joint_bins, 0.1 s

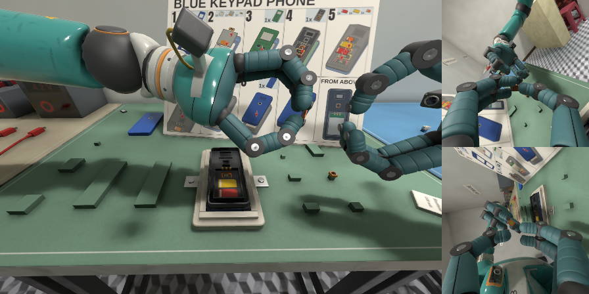R joints 37 62 -39 114 -43 41 -74, 380 -57 116, 0 98 -19, -8 -18 -98, 12, tips 0 -15 129, 12 14 130, -12 14 131. L joints 57 61 -64 118 -32 21 137, 374 -18 121, 1 -98 -18, -67 13 -73, 5, tips 0 13 129, 12 -6 129, -12 -13 131. Torso joints 470. Base. Head 17 34. Camera 192 25 188, 79 24 -56, 29 -96 0

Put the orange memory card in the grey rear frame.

144 137 115 131 119 125 153 26 128 128 128 128 128 128 128 128 128 142 133 117 131 110 126 121 0 128 128 128 128 128 128 128 128 128 128 128 128 128 128 128
